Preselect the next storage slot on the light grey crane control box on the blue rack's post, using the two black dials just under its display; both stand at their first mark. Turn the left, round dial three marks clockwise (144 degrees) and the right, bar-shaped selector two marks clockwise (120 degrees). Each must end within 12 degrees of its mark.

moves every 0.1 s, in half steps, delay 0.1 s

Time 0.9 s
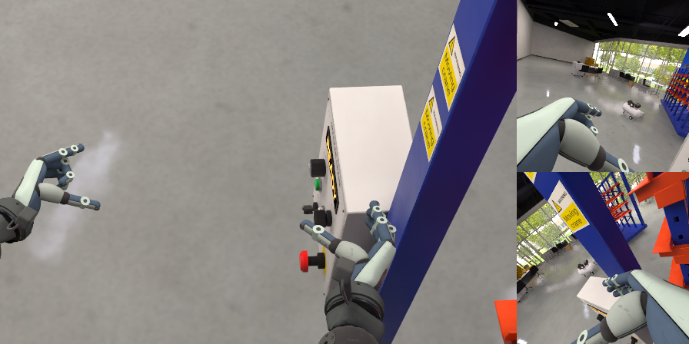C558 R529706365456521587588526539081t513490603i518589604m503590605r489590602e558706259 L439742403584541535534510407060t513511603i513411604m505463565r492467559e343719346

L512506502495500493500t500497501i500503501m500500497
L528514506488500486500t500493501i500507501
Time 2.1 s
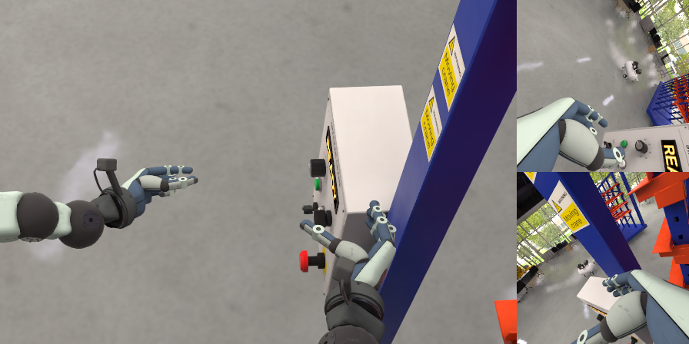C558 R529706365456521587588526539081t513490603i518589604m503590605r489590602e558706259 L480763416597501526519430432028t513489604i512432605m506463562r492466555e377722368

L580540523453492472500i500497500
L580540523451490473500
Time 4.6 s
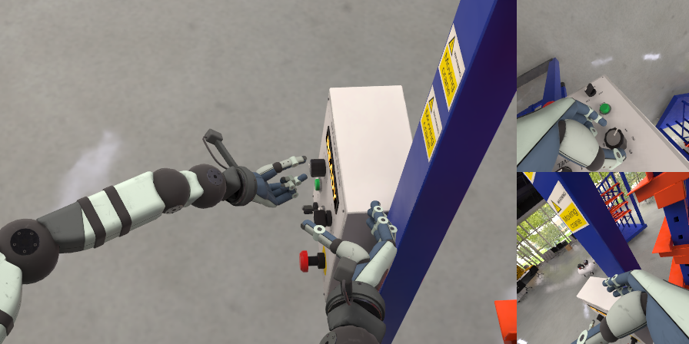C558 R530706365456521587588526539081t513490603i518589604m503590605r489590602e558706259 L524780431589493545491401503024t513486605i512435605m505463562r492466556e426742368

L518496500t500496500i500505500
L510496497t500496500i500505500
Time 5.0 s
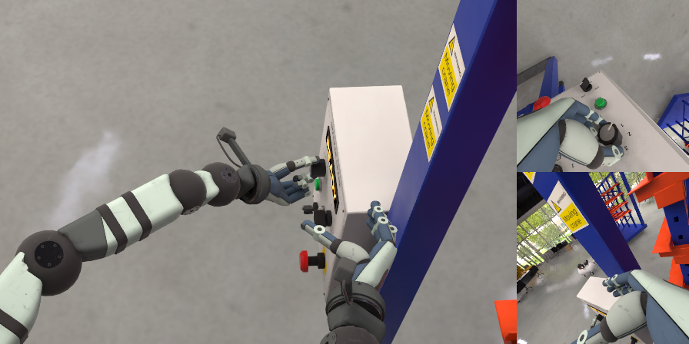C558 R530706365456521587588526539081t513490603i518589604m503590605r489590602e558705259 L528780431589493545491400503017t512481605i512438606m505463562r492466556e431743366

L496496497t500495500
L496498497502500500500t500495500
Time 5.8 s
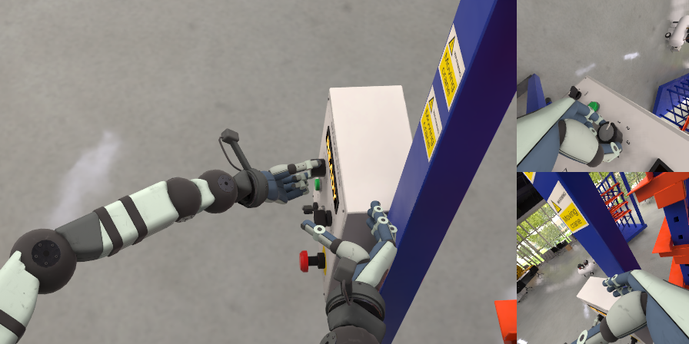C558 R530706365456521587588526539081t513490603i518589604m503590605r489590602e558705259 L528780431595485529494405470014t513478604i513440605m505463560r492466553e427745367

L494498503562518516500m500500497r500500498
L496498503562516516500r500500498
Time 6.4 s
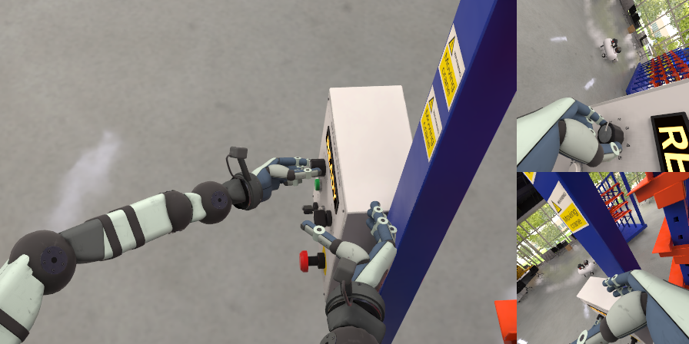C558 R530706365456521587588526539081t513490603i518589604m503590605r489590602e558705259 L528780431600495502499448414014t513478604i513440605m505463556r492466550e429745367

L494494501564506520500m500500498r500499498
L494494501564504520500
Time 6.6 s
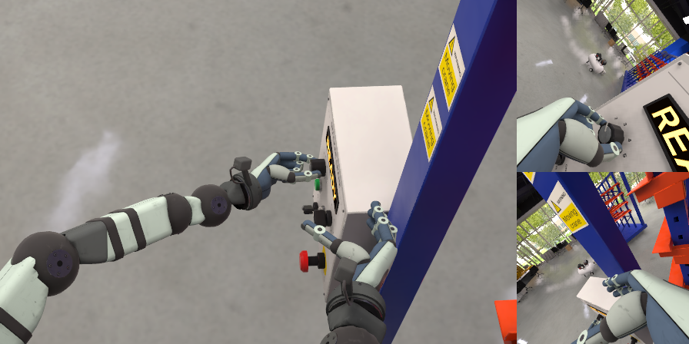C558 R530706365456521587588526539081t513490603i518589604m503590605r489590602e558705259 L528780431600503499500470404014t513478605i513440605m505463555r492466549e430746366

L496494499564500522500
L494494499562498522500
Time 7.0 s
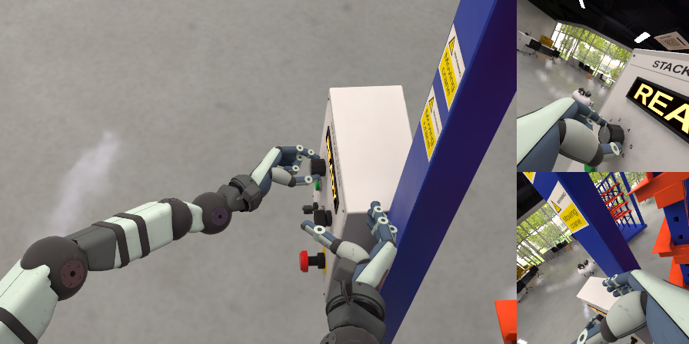C558 R530706365456521587588526539081t513490603i518589604m503590605r489590602e558705259 L528780431598521504501518402014t513479605i513441605m505463553r492465547e434746364

L494494497563492524500
L494494497562490522500
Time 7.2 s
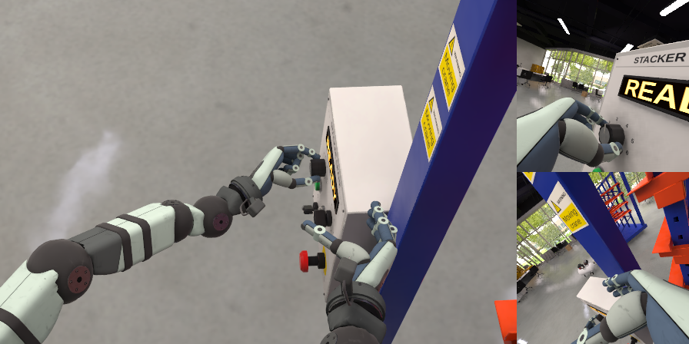C558 R530706365456521587588526539081t513490603i518589604m503590605r489590602e558705259 L528780431595528512500541409014t513479605i513441605m505462553r492464547e436746363

L497494496556488519500
L497494496550488517500
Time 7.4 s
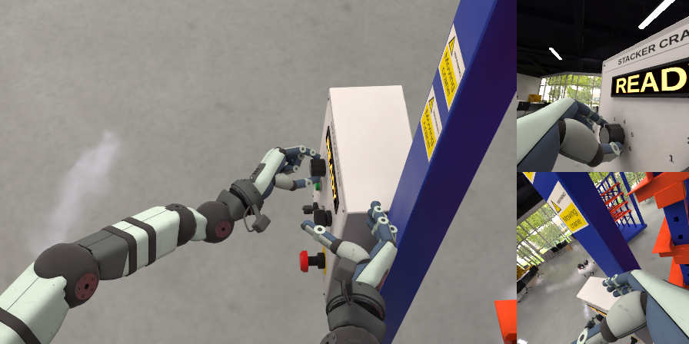C558 R530706365456521587588526539081t513490603i518589604m503590605r489590602e558705259 L528780431592532523498560420015t514479605i513441605m505462553r492464547e438746361

L494496497539488513500
L496496497529492508500
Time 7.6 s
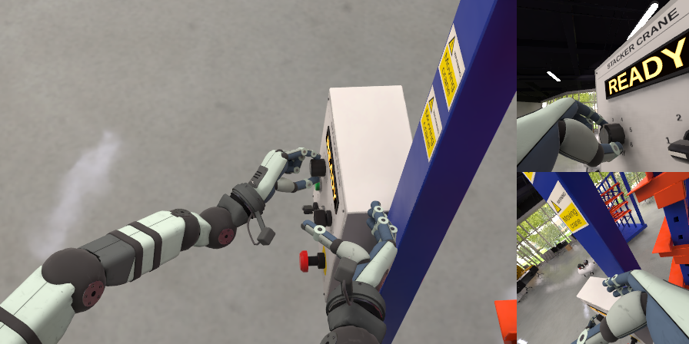C558 R530706365456521587588526539081t513490603i518589604m503590605r489590602e558705259 L528780431588533533497573432015t514479605i513441605m505462553r492464547e440747360

L494496499516496504500
hold
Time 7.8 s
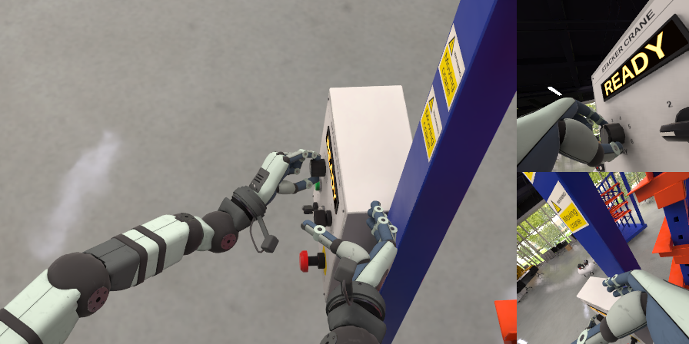C558 R530706365456521587588526539081t513490603i518589604m503590605r489590602e558705259 L528780431587532538497579439015t514479605i513441605m505462553r492464547e441748359

hold
Lt499489497i501509498
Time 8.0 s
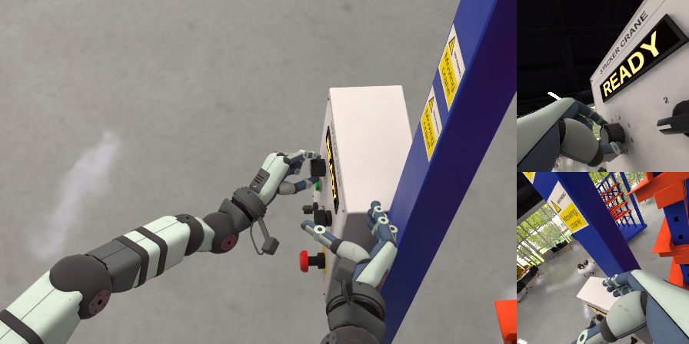C558 R530706365456521587588526539081t513490603i518589604m503590605r489590602e558705259 L528780431587533538497580440015t514479605i513441605m505462553r492464547e441748359

L492496499t499500500i500501500
L488496500t500501500i500499500
L482496500
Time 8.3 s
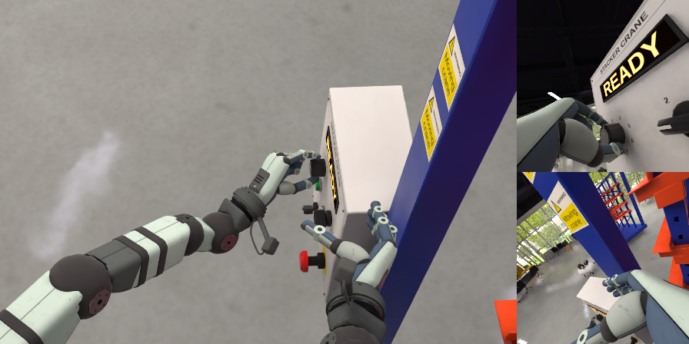C558 R530706365456521587588526539081t513490603i518589604m503590605r489590602e558705259 L528780431587532538497580440017t514481605i513441605m505462553r492464547e440748359

L476498497t500499500i500499500
L470498496496500499500t500499500i500498500
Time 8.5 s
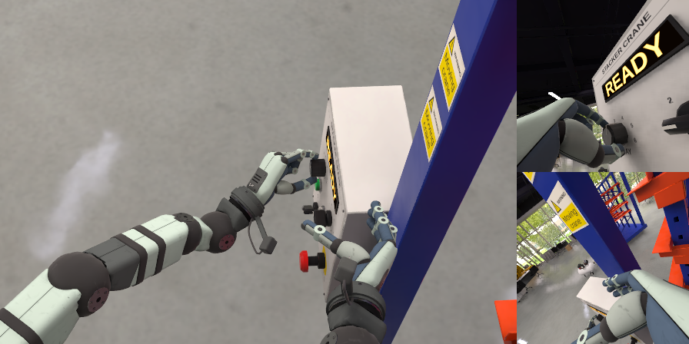C558 R530706365456521587588526539081t513490603i518589604m503590605r489590602e558705259 L526780431586532538497580440019t514483605i513440605m505462553r492464547e440746360

L465498493481506491500t500503499i500495500
L463500487462512485500t499508499i500492500m500501504r500501504
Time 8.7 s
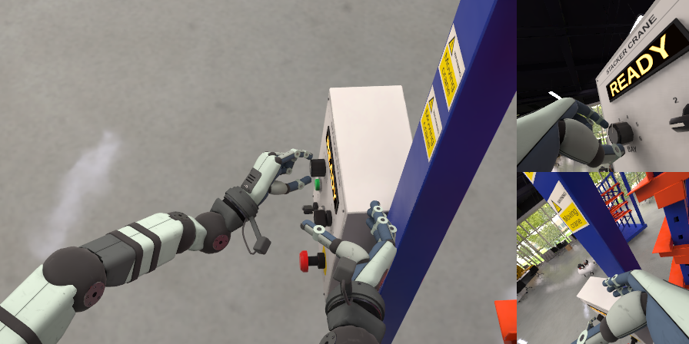C558 R530706365456521587588526539081t513490603i518589604m503590605r489590602e558705259 L523779431587533537497578437018t514482605i513439605m505462553r492464547e437742362

L468500482444516479500t499507499i500494500m500502506r500502506
L473500476431518473500t499504500i500498500m500501507r500502507
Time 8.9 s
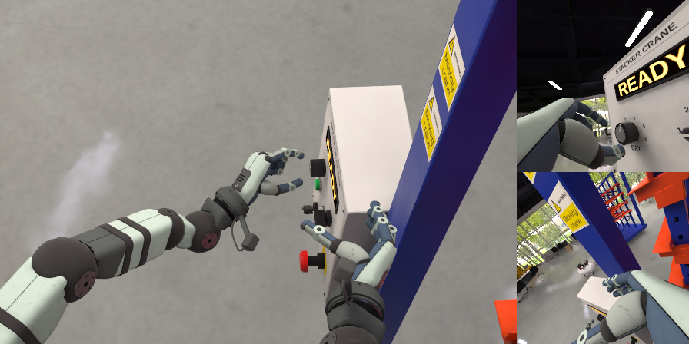C558 R530706365456521587588526539081t513490603i518589604m503590605r489590602e558705259 L520780429591532527499566425025t514487604i513434605m505463554r492465549e433738364

L480500471425516472500t499501500i499500500m500500505
L484502468425512474500m500499504r500500503
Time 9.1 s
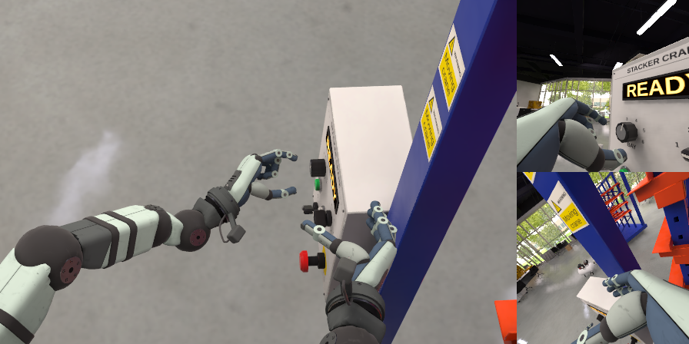C558 R530706365456521587588526539081t513490603i518589604m503590605r489590602e558706259 L517780426596527512499543410027t513489604i513433605m505464559r492466553e428735366

L488502466424508476500
L491502464424504476500
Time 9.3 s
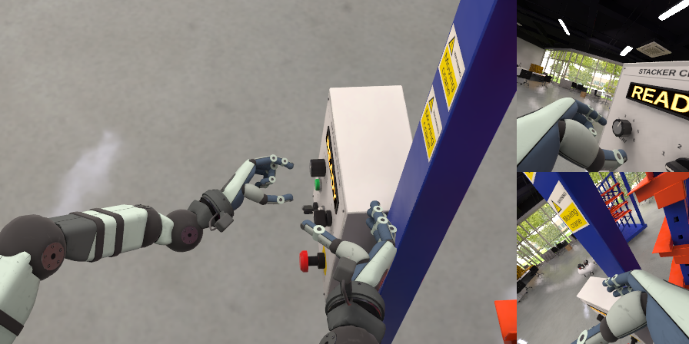C558 R530706365456521587588526539081t513490603i518589604m503590605r489590602e558706259 L516780422598519502499516401028t513489604i513433605m505463561r492466555e423732368

L493500463424500478500m500500501
L495502459422496480500
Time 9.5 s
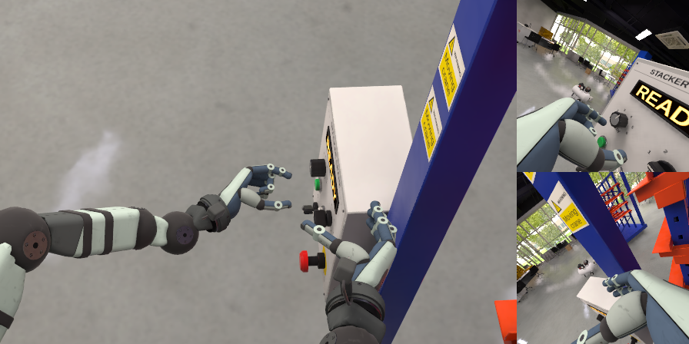C558 R530706365456521587588526539081t513490603i518589604m503590605r489590602e558706259 L516780418600509497498487401028t513489604i512433605m505463562r492466555e418731370

L498502457424492482500
L499502460425490484500
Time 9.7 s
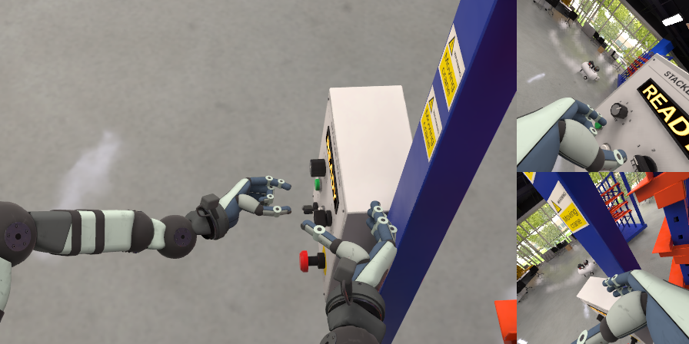C558 R530706365456521587588526539081t513490603i518589604m503590605r489590602e558706259 L516780414600500497498459409028t513489604i512433605m505463562r492466555e414729371

L501500462429488487500
L502500466437486490500
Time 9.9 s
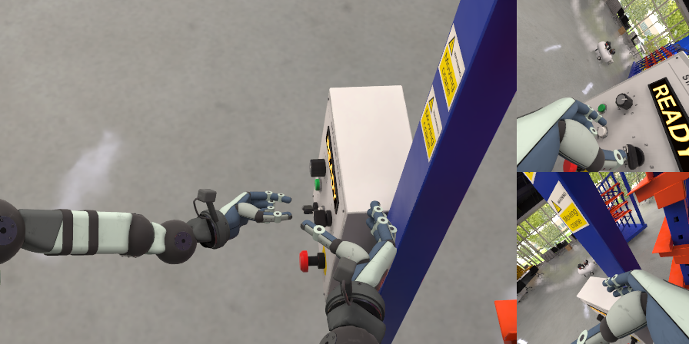C558 R530706365456521587588526539081t513490603i518589604m503590605r489590602e558706259 L516780410600494502498435424028t513489604i512433605m505463562r492466555e411729371

L501498474451488492500
L500498482466490496500
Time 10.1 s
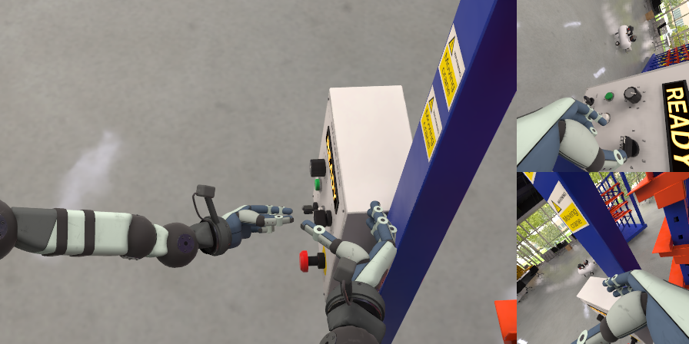C558 R530706365456521587588526539081t513490603i518589604m503590605r489590602e558706259 L517780407599491509498420440028t513489604i512433605m505463562r492466555e410729371

L499500490482494498500
L499498496
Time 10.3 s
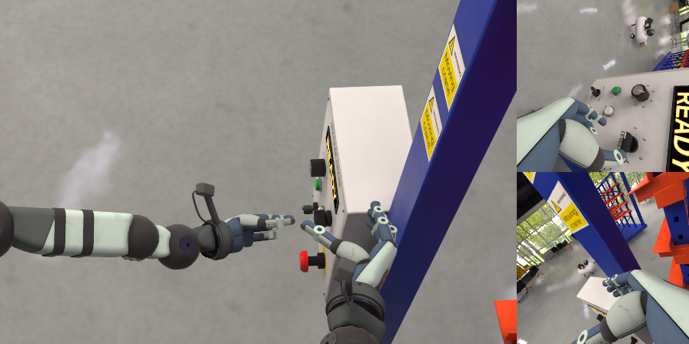C558 R530706365456521587588526539081t513490603i518589604m503590605r489590602e558706259 L517780405599491513499414449028t513489604i512433605m505463562r492466555e410728371

hold
hold
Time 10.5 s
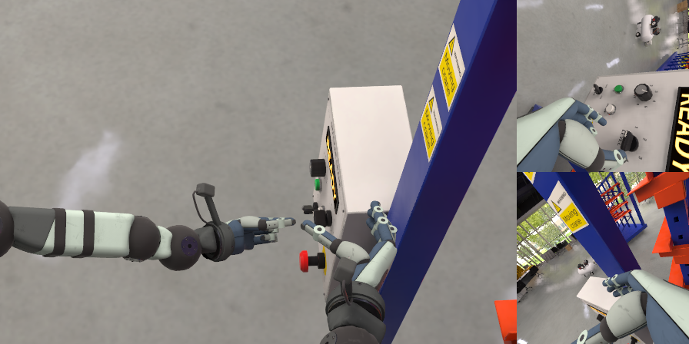C558 R530706365456521587588526539081t513490603i518589604m503590605r489590602e558706259 L517780405599491513499413450028t513489604i512433605m505463562r492466555e410729371

L504498501482502498500t500498500i500502500
L510498501464502495500t500495500i500505500
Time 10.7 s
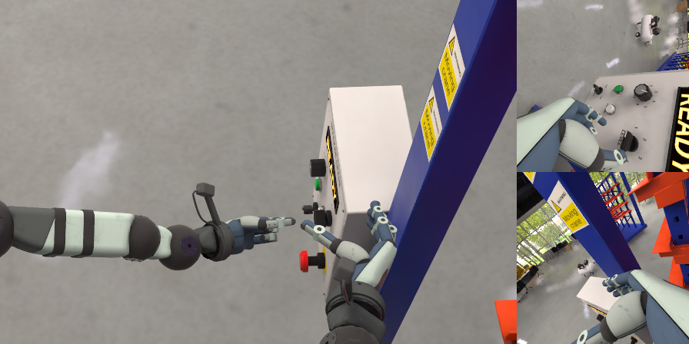C558 R530706365456521587588526539081t513490603i518589604m503590605r489590602e558706259 L518780405599491513498411455027t513489604i512433605m505463562r492466555e410729371

L514498502458502497500
L516498500458502498500t500495500i500505500
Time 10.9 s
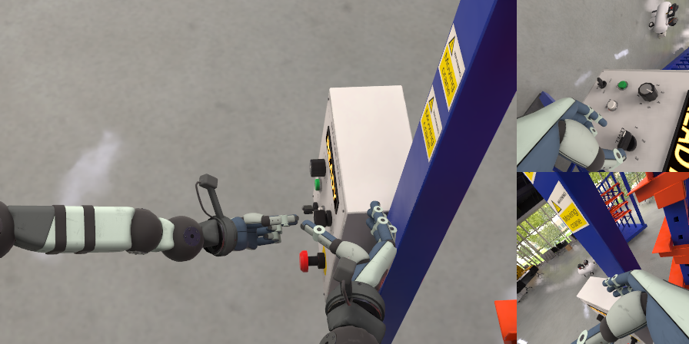C558 R530706365456521587588526539081t513490603i518589604m503590605r489590602e558706259 L519780406599491514496405470022t513485604i512437605m505463562r492466555e411730371

L516496500460500499500t500496500i500505500
L516496500464500501500t500496500i500505500
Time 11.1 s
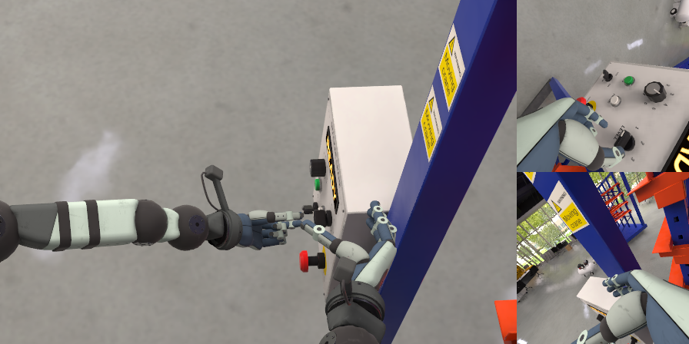C558 R530706365456521587588526539081t513490603i518589604m503590605r489590602e558706259 L521780406599493515495401485019t513483604i512439605m505463562r492466555e412731371

L516498500474500501500t500496500i500505500
L516498498484500500500t499496500i500505500
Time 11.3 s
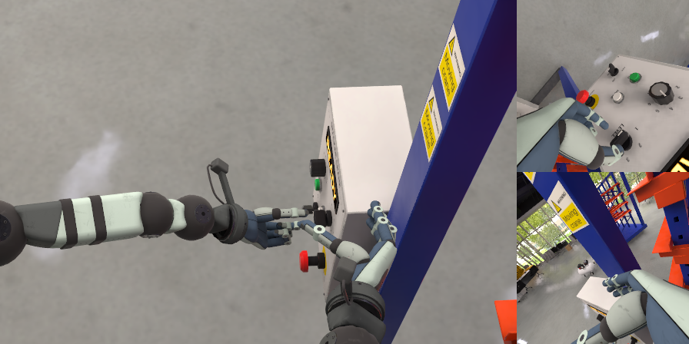C558 R530706365456521587588526539081t513490603i518589604m503590605r489590602e558706259 L524780406599495516496400496015t513481604i513442605m505463562r492466555e415732371

L514498498t499496500i500505500
L514496500498500500500t500496500i501505500
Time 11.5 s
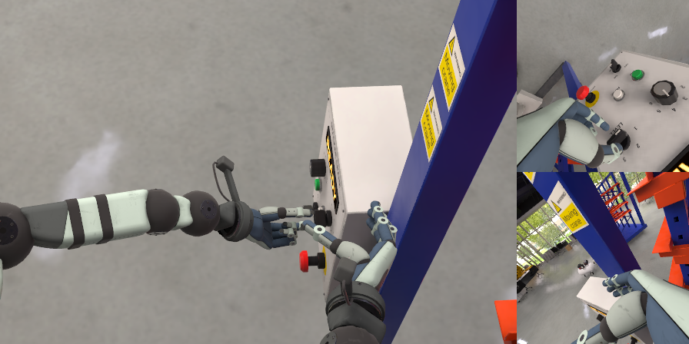C558 R530706365456521587588526539081t513490603i518589604m503590605r489590602e558706259 L526780406599496516496400500012t512479604i513445605m505463562r492466555e417733370

L512496502t500496500i500505500
L510498499t500496500i500505500
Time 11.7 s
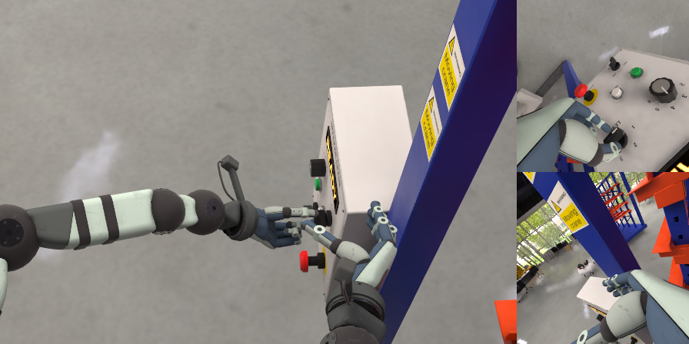C558 R530706365456521587588526539081t513490603i518589604m503590605r489590602e558706259 L527780407599496516496400500008t513477604i513448605m505463562r492466555e418733370

L504500497t500496500i500505500
L502498498t500496500i500501500
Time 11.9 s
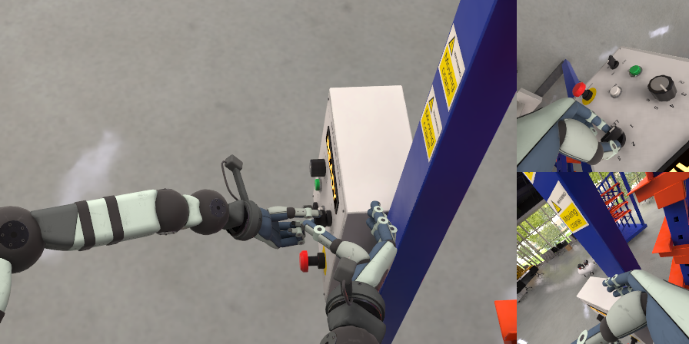C558 R530706365456521587588526539081t513490603i518589604m503590605r489590602e558705259 L528780406599496516496400500005t513474604i513450606m505463562r492466555e419733370

Lt500495500
Lt500495500
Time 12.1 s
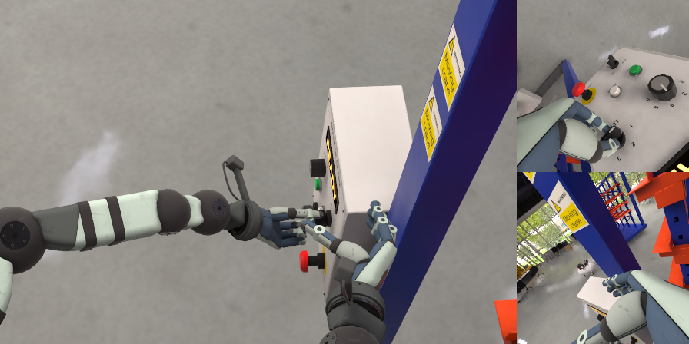C558 R530706365456521587588526539081t513490603i518589604m503590605r489590602e558705259 L528780407599496516496400500002t513472605i513450606m505463562r492466555e420734370

Lt500495500
hold
